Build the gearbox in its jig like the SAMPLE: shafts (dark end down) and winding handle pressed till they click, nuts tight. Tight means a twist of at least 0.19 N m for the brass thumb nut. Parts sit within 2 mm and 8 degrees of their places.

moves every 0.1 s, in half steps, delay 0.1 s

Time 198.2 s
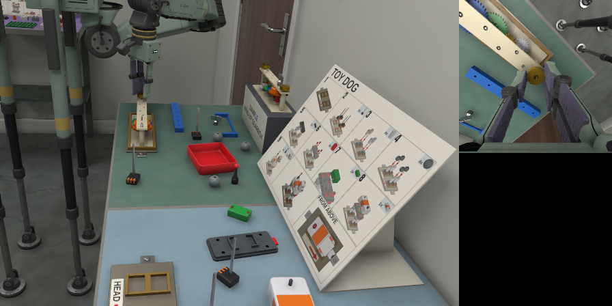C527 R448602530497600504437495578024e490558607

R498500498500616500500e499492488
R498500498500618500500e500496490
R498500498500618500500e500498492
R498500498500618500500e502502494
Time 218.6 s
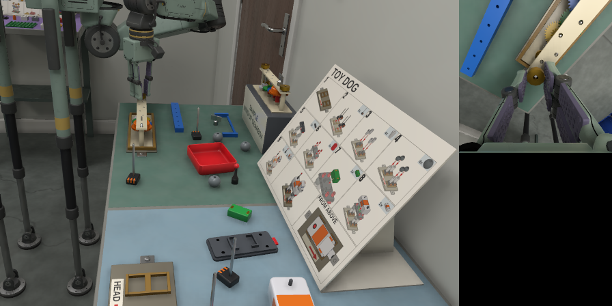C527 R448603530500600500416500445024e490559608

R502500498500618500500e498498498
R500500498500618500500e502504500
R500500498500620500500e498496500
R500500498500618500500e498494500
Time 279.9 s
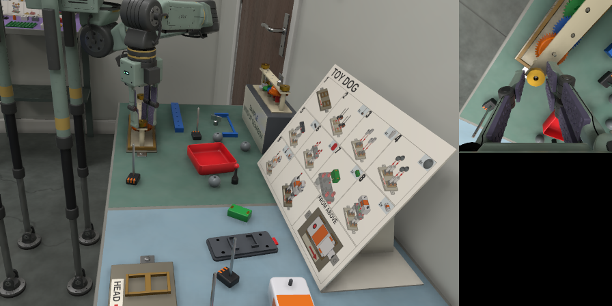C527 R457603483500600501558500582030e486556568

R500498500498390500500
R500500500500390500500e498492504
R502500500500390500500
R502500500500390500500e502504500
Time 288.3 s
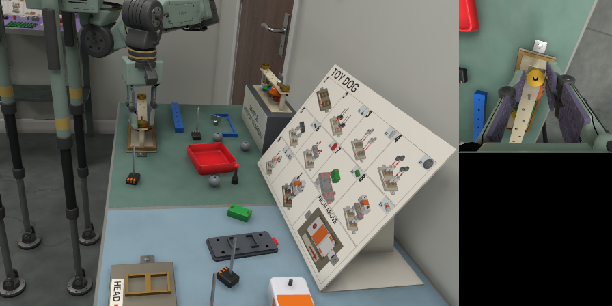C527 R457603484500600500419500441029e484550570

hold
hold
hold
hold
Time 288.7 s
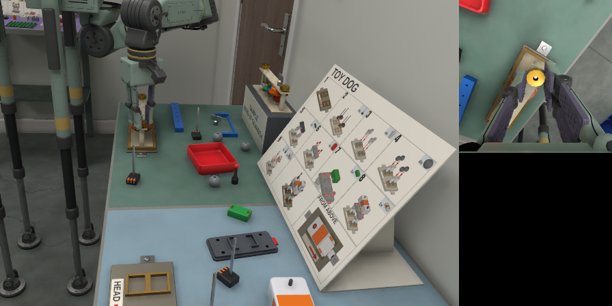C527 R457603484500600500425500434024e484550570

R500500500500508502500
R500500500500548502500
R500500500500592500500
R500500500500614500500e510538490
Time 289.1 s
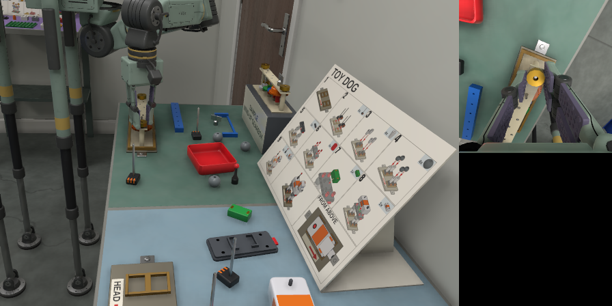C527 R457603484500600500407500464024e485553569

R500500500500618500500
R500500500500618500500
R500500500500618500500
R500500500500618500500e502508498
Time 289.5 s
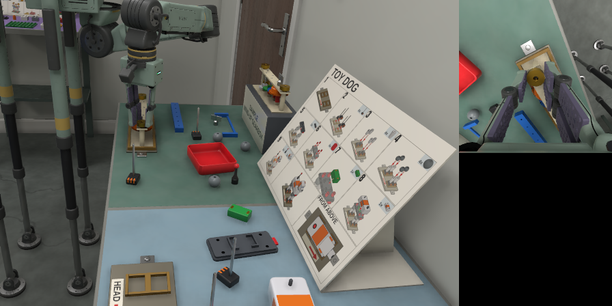C527 R457603484500600500413500549024e487560567

R500500500500618500500e500498500
R500500500500618500500
R500500498500618500500e500498502
R500500498500618500500
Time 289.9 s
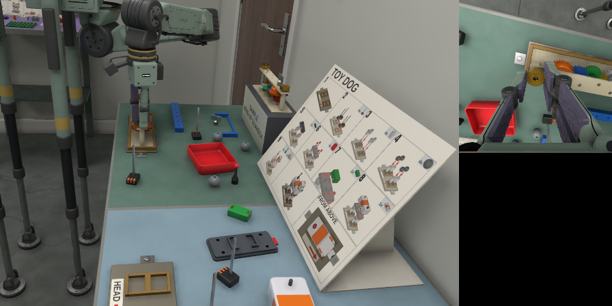C527 R457603484500600500483500598024e487560567

R500500500500616500500e500508496
R500500500500612500500e498492502
R500500500500602500500
R500500500500592500500
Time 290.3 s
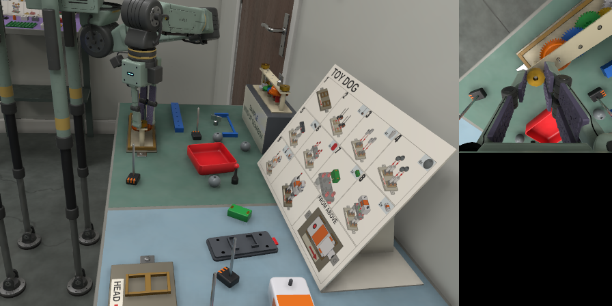C527 R457603484499600500560500580024e487560567

R500500500500586500500
R500500498500576500500e498490502
R500500500500562498500e496474508
R502500500500538498500
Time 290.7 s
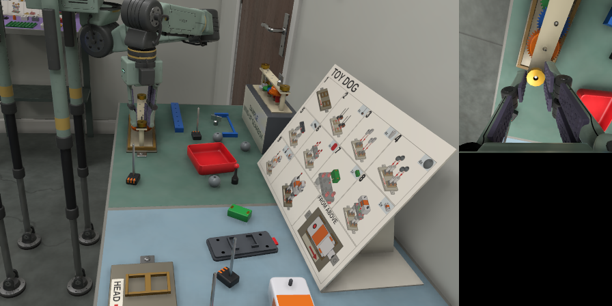C527 R456603484500600500593500537024e487559567

R502500500500516500500
R500500500
hold
R500500500500502500500
R500500500500512500500
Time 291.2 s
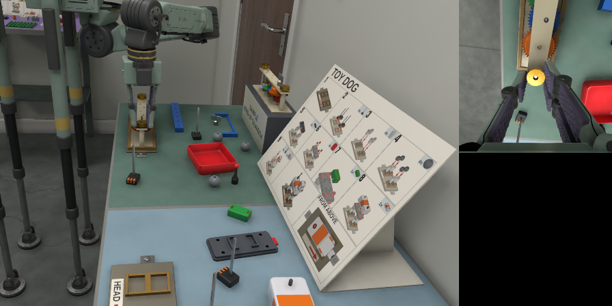C527 R457603484500600500595500530024e487559567

R500500500500522500500
R500500500500518500500
hold
hold
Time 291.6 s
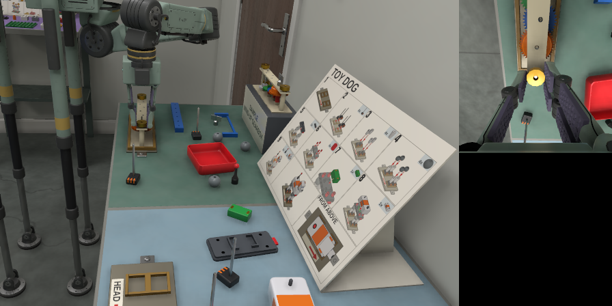C527 R457603484500600500598500520024e487560567

R500500500500510500500
R500500500500518500500
R500500500500516500500
hold
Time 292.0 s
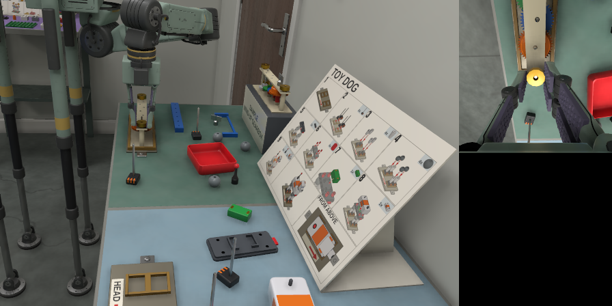C527 R456603484500600500599500513024e487561567

hold
R500500500500502500510
R500500500500502500507
hold
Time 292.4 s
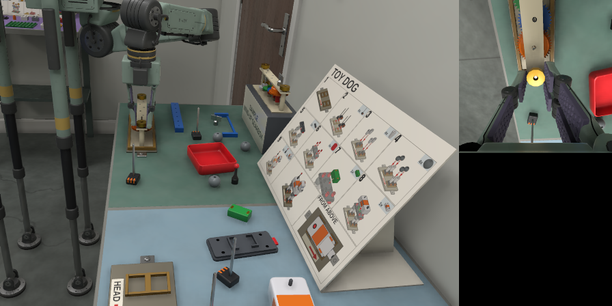C527 R456603484500600500599500511027e487561567

hold
R502498500
R504482502500498500500
R508464508500494500489
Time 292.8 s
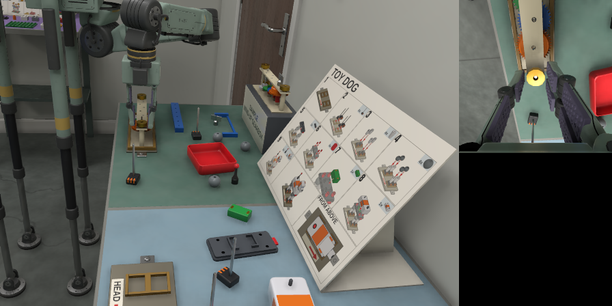C527 R457603484500600501599500511031e487560567

R525460525500480500500
R546462546500468500500
R561470559500460500500
R569478565500456500500
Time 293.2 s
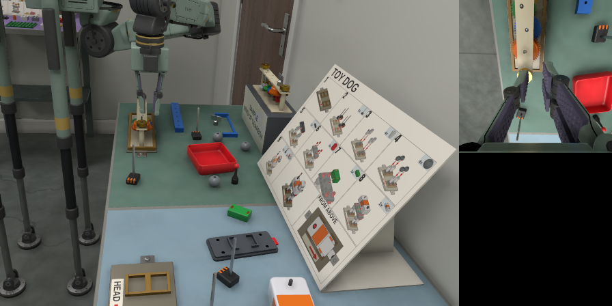C527 R464594491500600500596500528020e488556577

R573488567500456500500
R575498569500456500500
R575508569502458500500
R575518569502458500500
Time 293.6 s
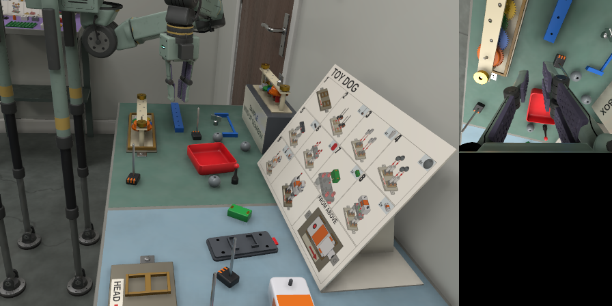C527 R480592506500600499581500558020e490556595

R571530569500458500500
R563538569500458500500
R555540565502460500500
R545540558502464500500
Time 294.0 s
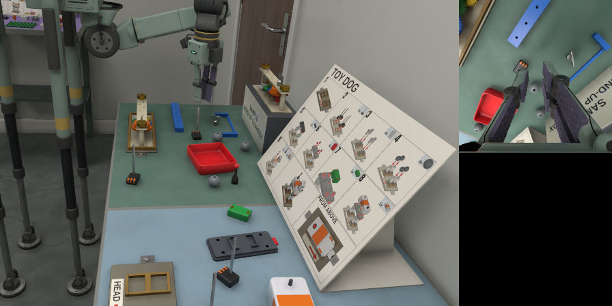C527 R495599521499600500559501581020e490559610

R536536548500472498500
R528530537500478498500
R519520525500484500500
R511516515500488500500
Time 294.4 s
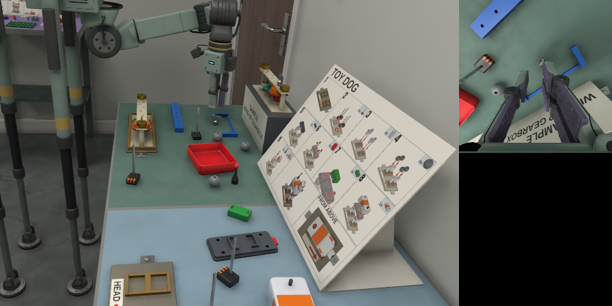C527 R502606530500600500542500591020e489563619

R506508508
hold
hold
hold
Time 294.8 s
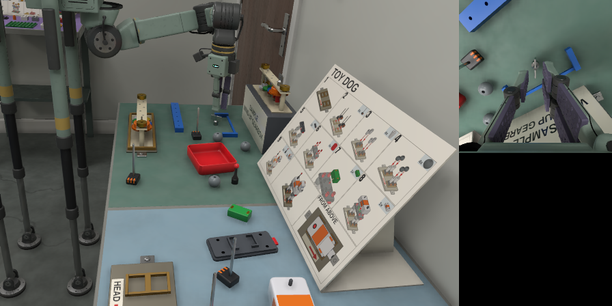C527 R503608532500600500538500592020e489563620

R498514500
R496528500502500500500
R496532500
R498526498
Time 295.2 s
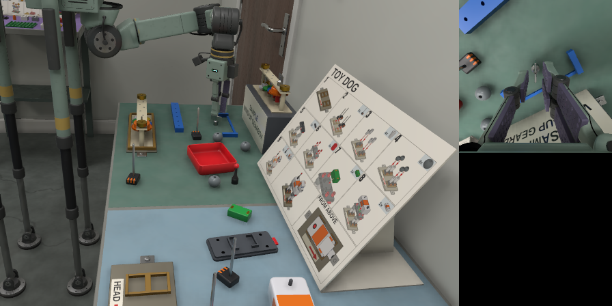C527 R502612532500600501538499592020e489565620

R500522500
R500518500
R500510500
R500504500500500500480
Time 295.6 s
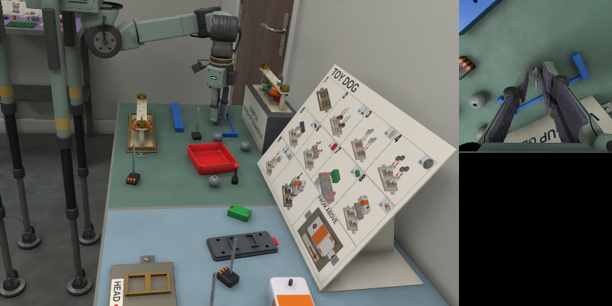C527 R502616532500600501538499592020e490567620

hold
hold
hold
hold
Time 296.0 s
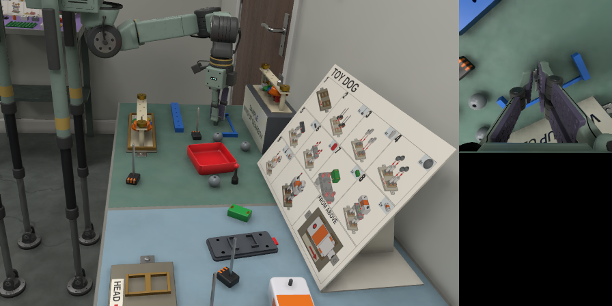C527 R502616532500600501538500592004e490567620

hold
hold
hold
R500496500
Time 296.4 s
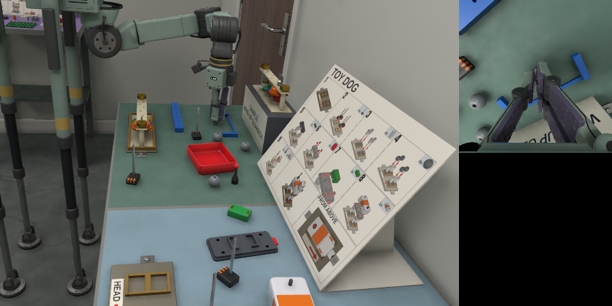C527 R502616532500600501538500592004e490567620

R498480498500502500500
R490460492500506500500
R469448475500516500500
R446444454500528500500
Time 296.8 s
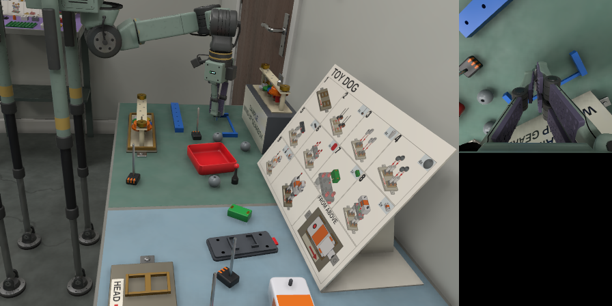C527 R499609529500600500544500590003e489563618

R433450439500536500500
R429458431500540502500
R433458429500542502500
R437456427500544500500
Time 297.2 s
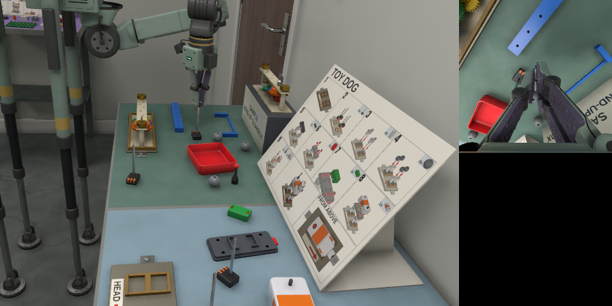C527 R484599515500600501568500573003e491558602

R443454425500546500500
R445456425500546502500
R439462425498546502500
R435474431498546500500
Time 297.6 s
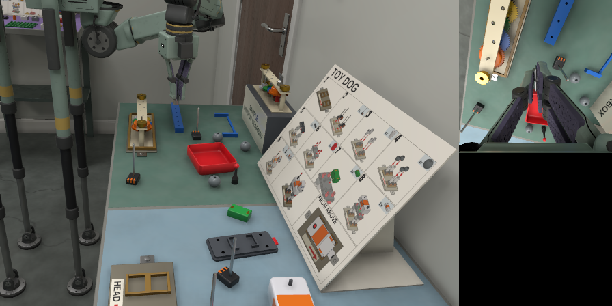C527 R472589499499600501589500546003e489554583

R432494447498542500500
R434514463500534500500
R445524478500524500500
R460526488498514500500
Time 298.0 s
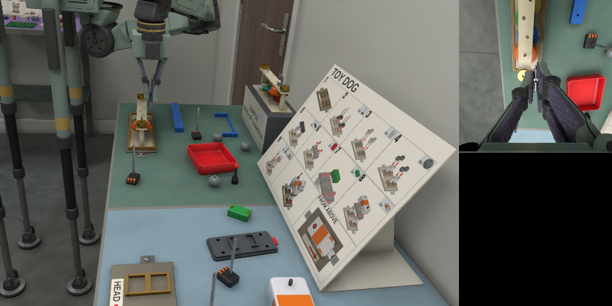C527 R458591490500600501598500521003e486554571

R478526495498508502500
R492524500
R500514500
hold
